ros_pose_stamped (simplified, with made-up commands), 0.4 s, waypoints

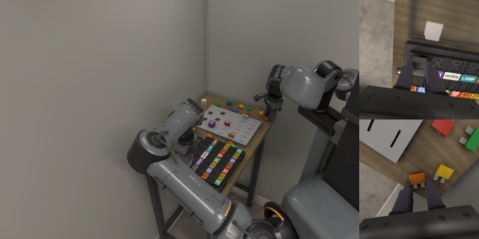R 640 -332 17, 6 -1 -100, 98 -21 6, 28. L 516 204 83, 1 -1 -100, 51 -86 2, 27. Base. Camera -190 503 948, 72 -28 -64, -42 -91 -7
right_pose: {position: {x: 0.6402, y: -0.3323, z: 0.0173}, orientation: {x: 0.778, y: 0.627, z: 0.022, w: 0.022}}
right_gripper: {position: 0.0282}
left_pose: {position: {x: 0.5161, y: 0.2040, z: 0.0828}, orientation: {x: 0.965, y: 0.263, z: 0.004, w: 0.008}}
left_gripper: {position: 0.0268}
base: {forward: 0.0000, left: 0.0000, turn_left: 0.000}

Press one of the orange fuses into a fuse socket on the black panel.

right_pose: {position: {x: 0.6399, y: -0.3323, z: 0.0164}, orientation: {x: 0.778, y: 0.627, z: 0.022, w: 0.022}}
right_gripper: {position: 0.0241}
left_pose: {position: {x: 0.5157, y: 0.2044, z: 0.0737}, orientation: {x: 0.965, y: 0.263, z: 0.004, w: 0.008}}
left_gripper: {position: 0.0000}
base: {forward: 0.0001, left: -0.0001, turn_left: 0.000}
